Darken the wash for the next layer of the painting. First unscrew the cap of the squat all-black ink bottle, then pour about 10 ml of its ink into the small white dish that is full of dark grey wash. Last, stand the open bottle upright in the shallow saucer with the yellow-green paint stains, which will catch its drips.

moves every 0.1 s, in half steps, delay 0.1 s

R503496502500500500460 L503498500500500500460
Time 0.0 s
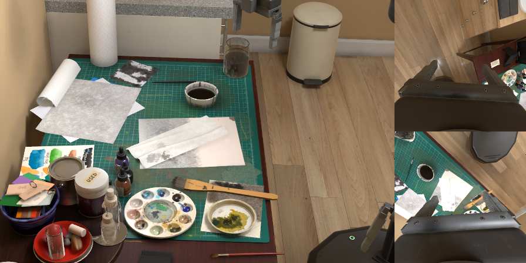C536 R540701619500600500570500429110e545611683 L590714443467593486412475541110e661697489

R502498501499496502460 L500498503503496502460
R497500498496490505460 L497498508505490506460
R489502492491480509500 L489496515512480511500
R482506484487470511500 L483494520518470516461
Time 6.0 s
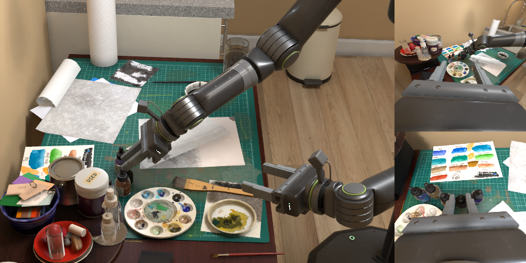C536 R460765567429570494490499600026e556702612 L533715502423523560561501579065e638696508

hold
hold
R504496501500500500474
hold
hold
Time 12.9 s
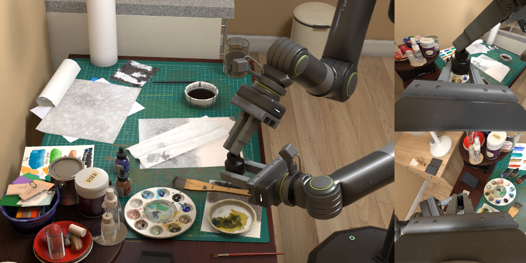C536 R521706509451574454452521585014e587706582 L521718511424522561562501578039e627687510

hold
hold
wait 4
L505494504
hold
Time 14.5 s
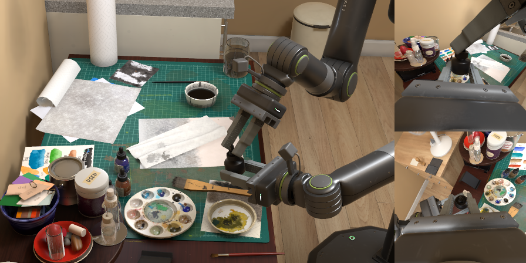C536 R521706509451574454452521585042e587706582 L521718511424522561562501578039e627687510

hold
hold
R501502498505496496500 L504498498500498503500
R502504494510492490500 L502498497502494504500
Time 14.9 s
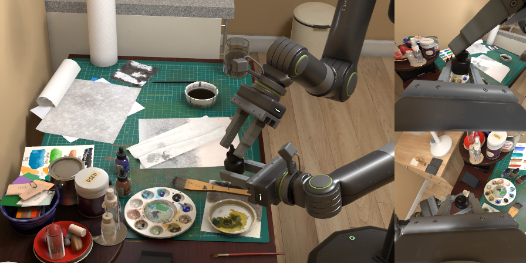C536 R521706509451574454452521585042e587706582 L521718511424522561562501578039e627687510

R501506491516486482500 L499500494502490504500
R500510490522482476500 L496502492504486505500
R498512489528480471500 L494504488504482508500
R499512487532480469500 L492504487506480509500
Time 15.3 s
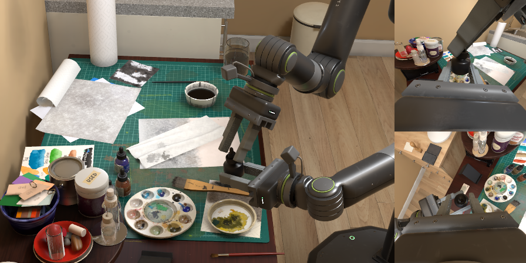C536 R521708507466585459446518582042e576701579 L520719509419519555557501582039e628689511

R501510486531496468500 L493504485507478510500
R502512487529518467500 L493504485507478510500
R501512488525544469500 L495504486506480509500
R499512487523568472500 L495502486506480509500
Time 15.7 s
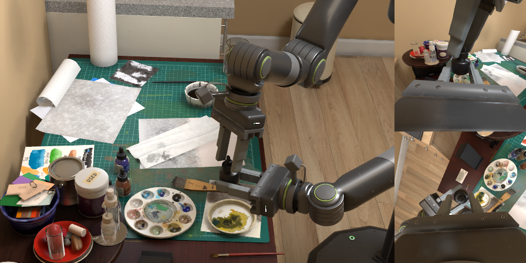C536 R520712503492598483453511588042e561684568 L517721505409509541541500591039e630692514

R498510489518586479500 L495500489506482509500
R499508492515598486500 L499502492504486505500
R501508496512602494500 L500500493502488504500
R502504497510604497500 L502498497502492504500
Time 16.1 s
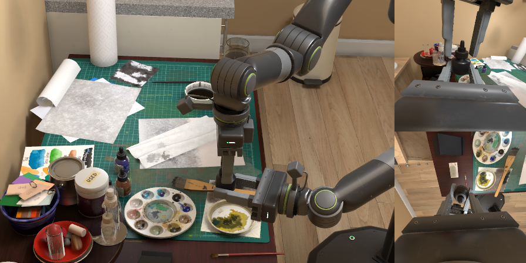C536 R519714501501600498510502599042e558675563 L515722502405504530530499595039e629692515

R503500500506604499500
R502496501503604502500 L506494502
R503498502502606504500
R503498502502604501500
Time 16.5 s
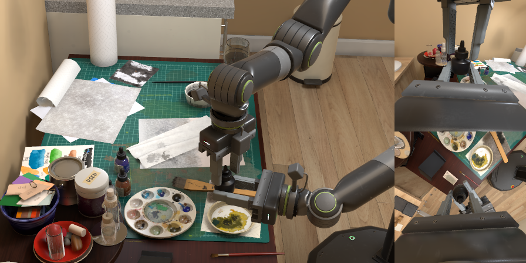C536 R519715500502600502584497554042e558672561 L515723502404502527527498596039e629691515

R503498502502604501500
R503498502502604501500
R503498502502604501500
R503498502503604502500
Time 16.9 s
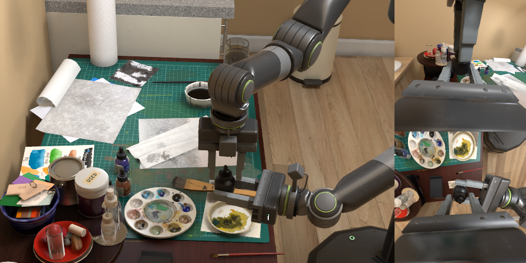C536 R519715500502600501597498477042e557672561 L515723502404502527527498596039e629691515

R503496502503604502500
R505498504502604501500
R503498502502604501500
R503498502502604501500
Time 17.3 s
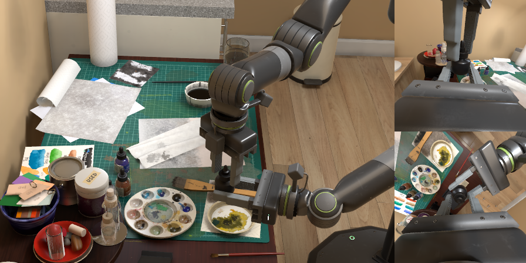C536 R519715500502600502559500420042e557672561 L515723502404502527527498596039e629691515

R503496502502604501500
R505498504502606501500
R503498502503604502500
R503498502503604502500
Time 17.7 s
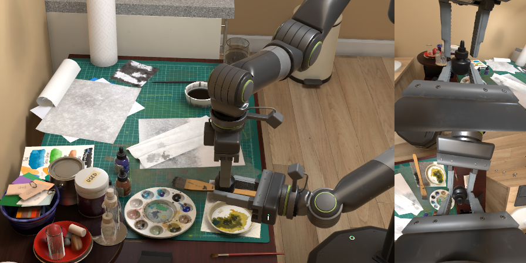C536 R519715500502600502473502404042e557671561 L515723502404502527527499596039e629691515

R503498502502604501500
R503498502502604501500
R503498502502604501500
R503498502502600501500
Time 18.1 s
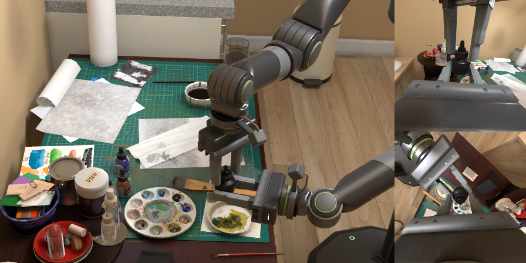C536 R519715500503600502418503443042e557671561 L515723502404502527527499596039e629691515

R503498502502582501500
R503498502502558501460
R504498501502530501460
R506498502500508500460
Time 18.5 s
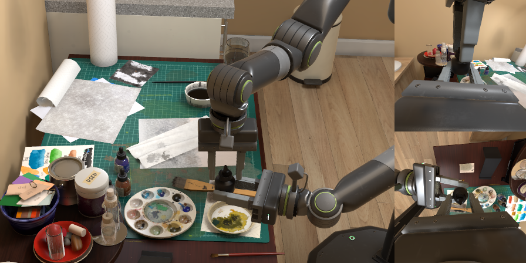C536 R519715500503600501400503505042e557671561 L515723502404502527527499596039e629691515

R505496504
R503498502500498500472
R503498502
R505498504500500500500
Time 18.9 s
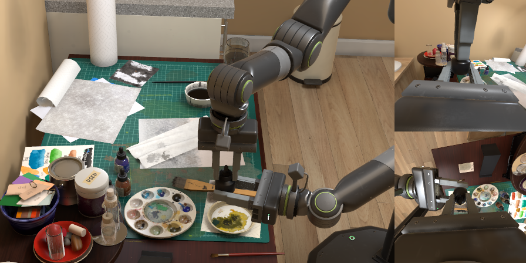C536 R519715500503600501400503506026e557671561 L515723502404502527527499596039e629692516

hold
hold
hold
R503498502500488500500
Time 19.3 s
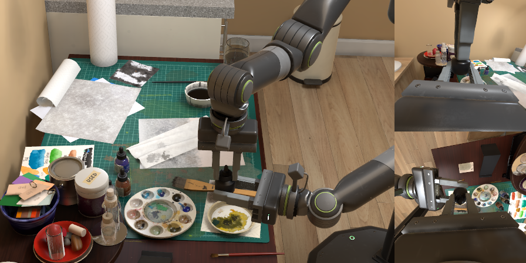C536 R519715500503600501400503506026e557671561 L515723502404502527527499596039e629692516

R503498502500474500500
R505496504498454499500
R505496504498434499500
R505496504498416499500
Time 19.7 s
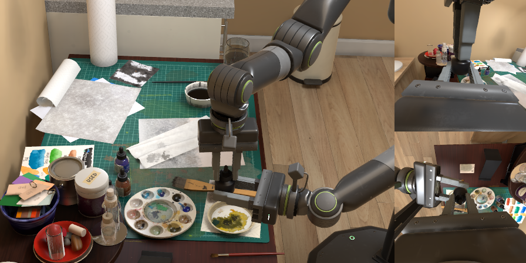C536 R519715500503600501401503488026e557671561 L515723502403502526526499597039e629692516

R503496502498402499500
R503498502496398499500
R503498502496398499500
R500498503497398500500
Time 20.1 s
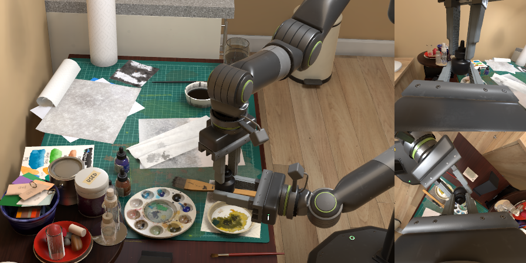C536 R519715500503600502433503426026e557671561 L515723502404502527527499596039e629691515

R502496501496398499500
R502496501496398499500
R502498501494398501500
R502498501493398500500
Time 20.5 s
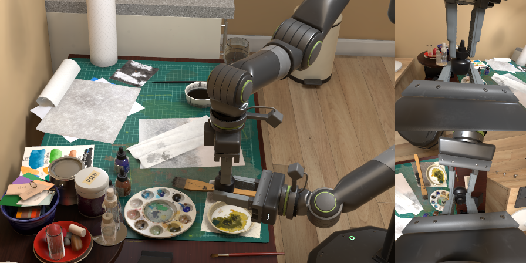C536 R519715500503600503514502401026e557671560 L515723501404502527527499596039e629691515

R503498500493398500500
R503498500494398501500
R503496500494396498500
R503496500494396498500
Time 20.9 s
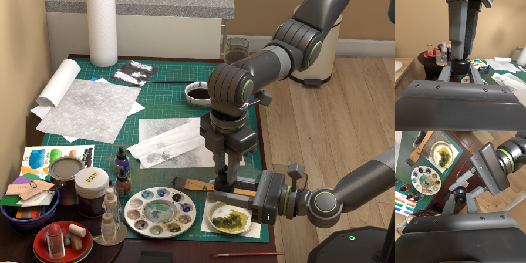C536 R519715501502600502574500432026e557671561 L515723501404502527527500596039e629691515

R504498498494398498500
R504498498494398498500
R506496499494398498500
R506496499494398498500
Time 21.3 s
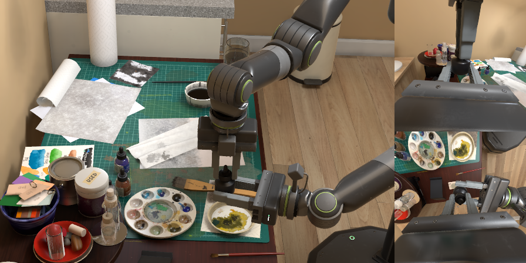C536 R519715500503600502599497514026e557671561 L515723501404502527527499596039e629692515

R506498499494398498500
R506498499495396496500
R507496500495398496500
R507496500495398496500
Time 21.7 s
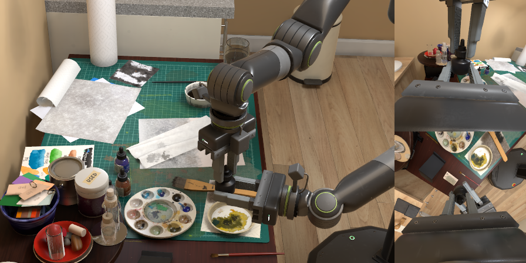C536 R518715500502600502560497580026e557671561 L515723501404502527527499596039e629692515

R507498500497398498500
R507496500497398498500
R507496500497400498500
R506498502497416498500
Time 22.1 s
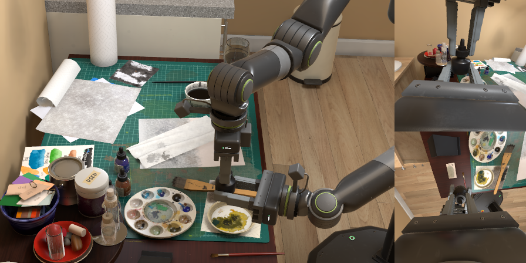C536 R519714500502600502496498600026e557671561 L515723501404502527527499596039e629692515

R506498502497436498500
R506492502498464499500
R506488502
R506490502
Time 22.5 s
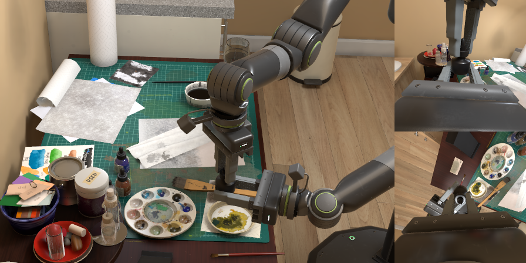C536 R519714500502600501449500586026e557671561 L515723502404501527527499596039e629692515

hold
hold
R503496502
R503494502
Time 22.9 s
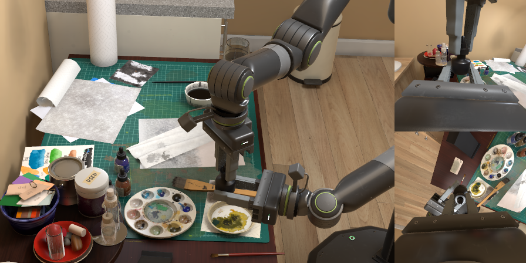C536 R519713500503600501449500586026e557671561 L515723502404501527527499596039e629692515

R503482502
R502472504496502502500
R503482510482504507500
R504502522472508512500
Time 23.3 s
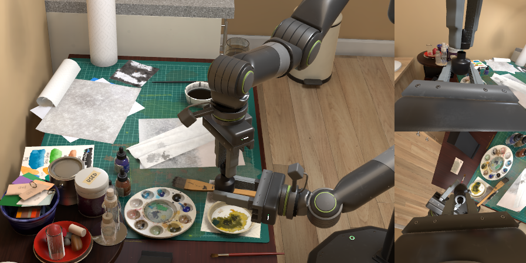C536 R519710500502600500449501586026e557671561 L515723502404502527527498596039e629691515

R503518547466518512500
R505528571465528511500
R507542592470534508500
R509556603478538504500
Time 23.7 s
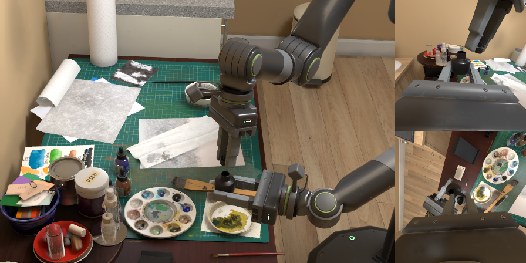C536 R519714512490596474463521591026e564697583 L515723502404502527527499596039e629691515

R511566607488538499500
R511570604495536496500
R511576600500534493500 L506496502498502499500
R511580600505532489500 L508494506498506496500
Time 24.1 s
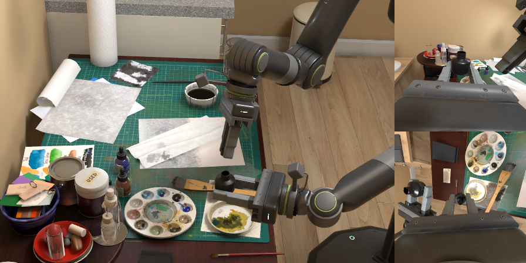C536 R521727533483594469487529595026e571708601 L515723502404502527527499596039e629691515

R513584598509532487500 L510490510498510496500
R515588595511532485500 L513490512496514495500
R515590592515532483500 L515490513496516492500
R514590589517530483500 L517490515494518491500
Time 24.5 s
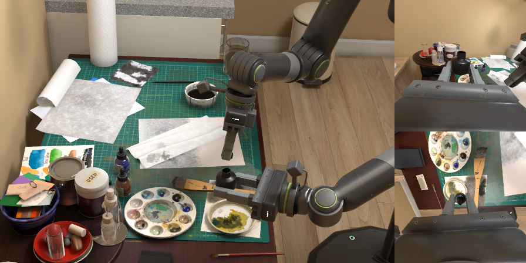C536 R523746554485597478513524596026e578714619 L516722504406506534534500594039e629692515

R513586581519528484500 L515490516494520491500
R513578571518526486500 L514488518494520491500
R510560554514520488500 L515490516494520491500
R509544539510514490500 L515490516495518494500
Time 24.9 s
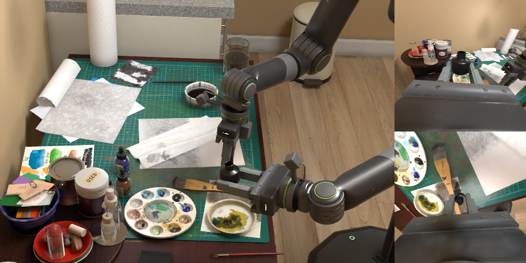C536 R526767574496600495538506592026e580714629 L518720507414515548549501587039e629690512

R506534522506510495500 L515488516495518494500
R503530512504506498500 L515490513495516494500
R504526505 L511492508496512495500
R503522502500500500520 L508494506498508496500
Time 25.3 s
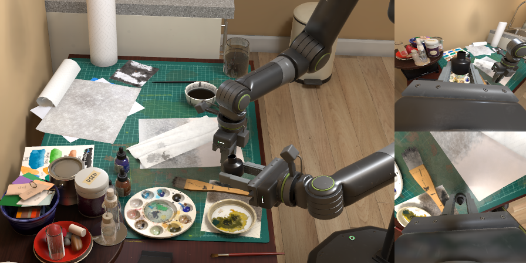C536 R526774578500600500544500590026e580714629 L520719510420521557558501581039e628689511

R503514500 L508496503
R503504500
L506496502
hold
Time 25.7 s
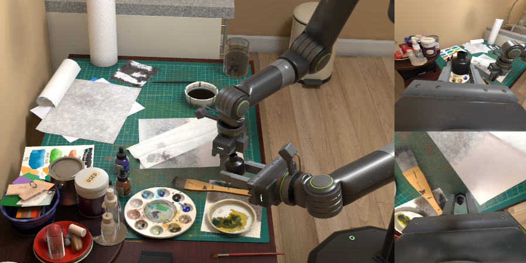C536 R527778579500600500544500590026e580714628 L521719511423523560561501579039e627688510

hold
hold
hold
hold
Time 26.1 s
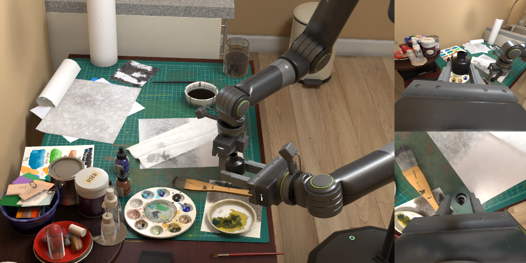C536 R527778579500600500544500590046e580714628 L521719511423523559561501579039e627688510

hold
R501496498
R502496497
hold
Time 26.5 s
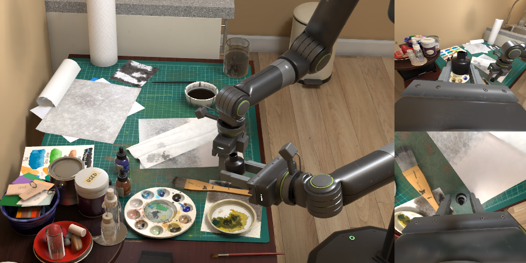C536 R527778579500600500544500590046e580714628 L521719511423523559561501579039e627688510

hold
hold
R503480502
R503460500499500502516
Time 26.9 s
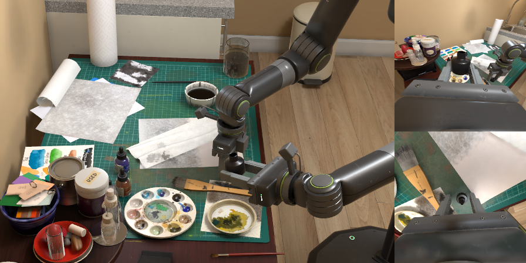C536 R527778578500600500544500590046e580714628 L521719511423523559561501579039e627688511

R503444492496496505500
R506436485493490510500
R507428470489480519500
R509420457484474525500
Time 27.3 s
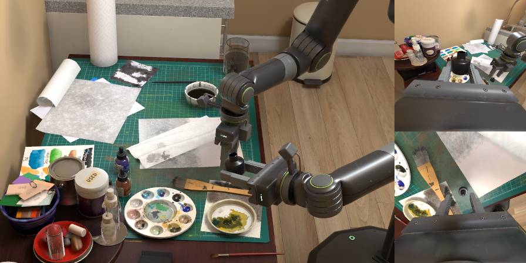C536 R527765576495600495539507592054e583715631 L521719511423523559561501579039e627688511

R511408441482470529500
R512398429479468532500
R512396422481468533500
R510398418482470531500
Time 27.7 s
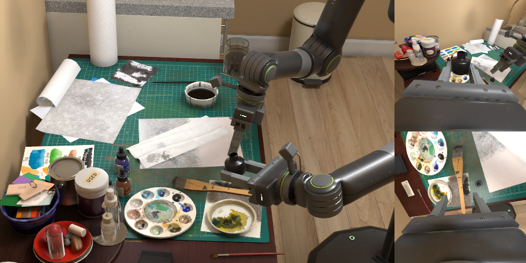C536 R529747564478595480517524596062e588716627 L521718511423523559561501579039e627688510

R506400413483472530500
R503404411487472528500
R503410408493472527500
R501414404496472526500
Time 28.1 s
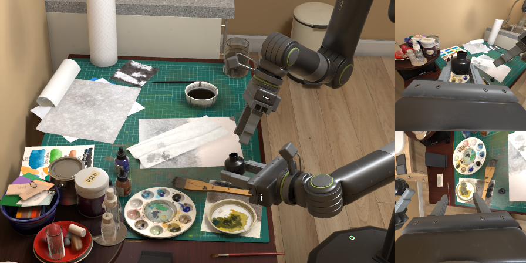C536 R530725546463585462489536593062e592717612 L521718511423523559561501579039e627688510

R500422401501472526500
R498432404506474522500
R497446416509476519500
R492464433511480515500
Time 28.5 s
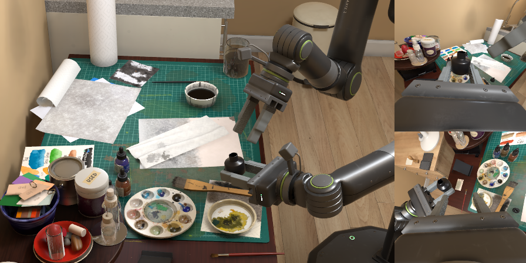C536 R529706521457578454460529587062e591709586 L521719511423523559561501579039e627688511

R488496452507488510500
R485522467504494505500
R484534478
R485532484
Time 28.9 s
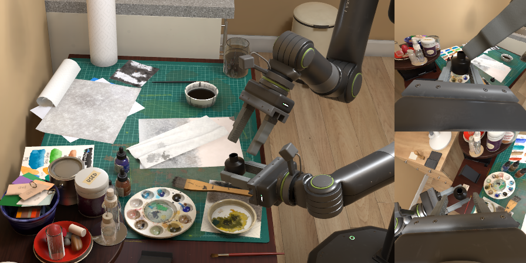C536 R526706512456578455452522585062e589706582 L521719511423523559561501579039e628688511

R487528488
R491522489499500502460
R496512495499500502460
R501502498500500500460
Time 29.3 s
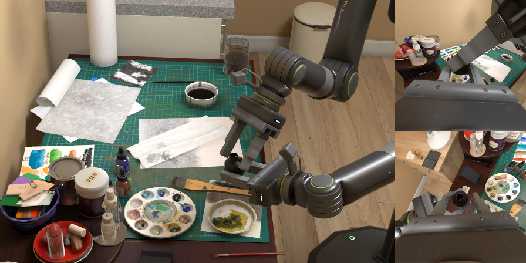C536 R522713508455577455451521585062e588706583 L521719511423523559561501579039e628688511

R503498502500500500460
R503498502500500500460
R503498502500500500490
R502498501500500500490
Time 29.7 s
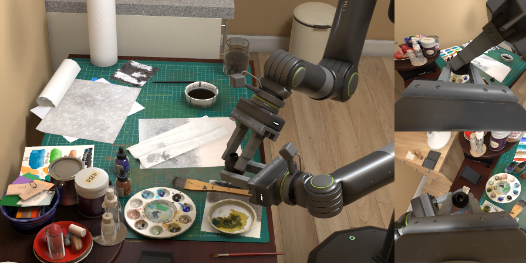C536 R522714508455577455451521585038e587706583 L521719511423523559561501579039e628688511

R503498500500500500490
hold
hold
R503498502
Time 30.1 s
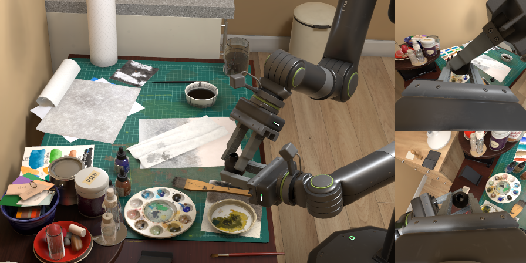C536 R522714508455577455451521585038e587706583 L521719511423523559561501579039e627688511

hold
hold
hold
hold
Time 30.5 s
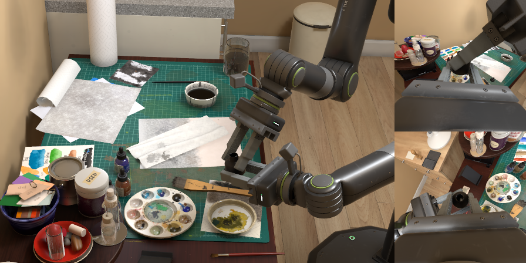C536 R522714508455577455451521585038e587706583 L521719511423523559561501579039e628688511

R503498502
hold
hold
L504496501500500500526
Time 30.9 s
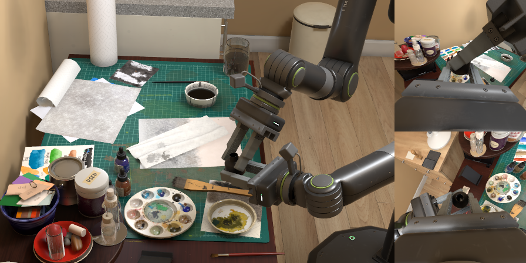C536 R522714508455577455452521585038e587706583 L521719511423523560561501579039e628688511

R503498502
hold
hold
hold
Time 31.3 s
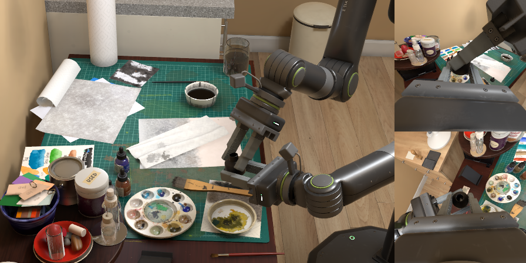C536 R522714508455577455452521585038e588706583 L521718511423523559561501579049e627688511

hold
hold
hold
L510496500
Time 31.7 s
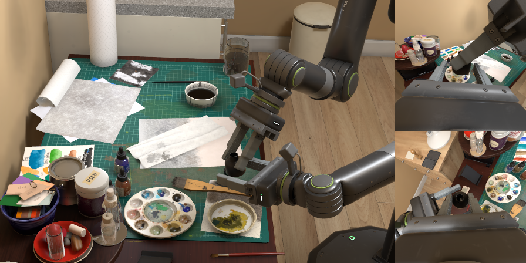C536 R522714508455577455452521585038e588706583 L521718510423523559561501579065e627688511

L519492491
R499498509 L530490482
R490496525 L540488475
R484498543 L540486475
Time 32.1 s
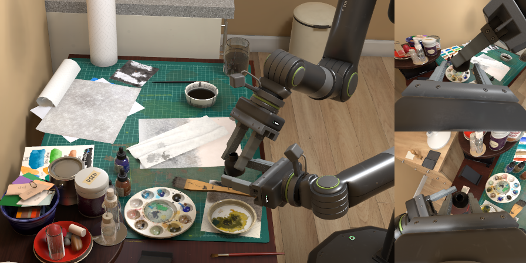C536 R522714509455577455452521585038e586707585 L525717507423523559561501579065e632692510

R480502557503502500500 L531488481
R481512577507506498500 L519492491
R488520595511510495500 L510496497
R493530609516512495500
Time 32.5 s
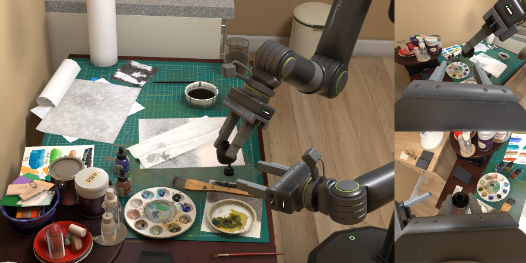C536 R518715521455579458453520586038e582710593 L531716503423523559561501579065e636695509

R497534616519514494500
R497534619519514494500
R499534620519516494500
R499536620519516494500
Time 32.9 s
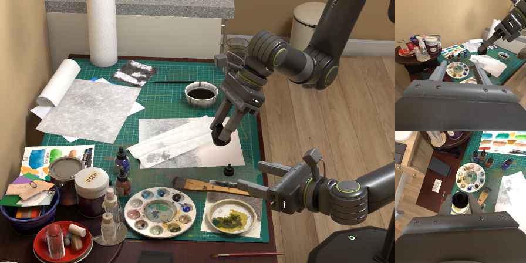C536 R516723550455586475464509593038e580714614 L531716503423523560561501579065e636695509

R497536619519514494500
R497534619519514494500
R500534619519516494500
R500534619519516494500
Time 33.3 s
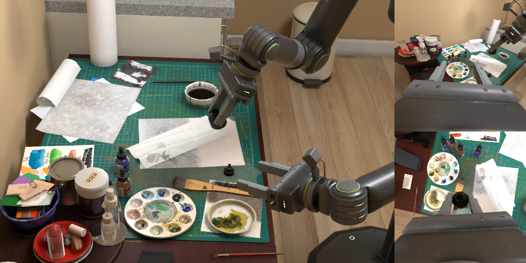C536 R515731576457590492475497597038e578713636 L531716503423523560561501579065e636695509

R500532619519514494500
R500532619519514494500
R500532619519514494500
R500532619519514494500
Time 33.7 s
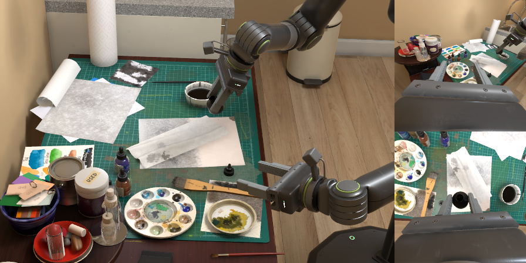C536 R515738600461592508485485598038e577709652 L531716503423523560561501579065e636695509

R500532619518516496500
R500532619518516496500
R501530617519514494500
R501530614519514494500
